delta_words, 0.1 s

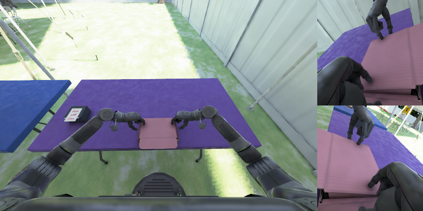R 116 603 352, -31 95 -11, -86 -23 46, 26, tips 15 19 125, 15 75 126, 6 43 74, -10 41 66, -21 39 60. L -121 603 345, 31 95 -9, -84 23 -50, 25, tips 15 -19 124, 15 -75 125, 7 -43 74, -10 -40 66, -22 -39 60. Base. Head 0 49. Camera 1453, 0 75 66, 100 0 0

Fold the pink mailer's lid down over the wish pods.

R down 8 away 1 ccw 1 tipright 3 close 2t500500500i500496500m500500500r500500500l500500500 L left 1 down 8 away 1 cw 2 tipleft 3 close 1t501500500i500503500m500500500r500500500l500500500 B500500500
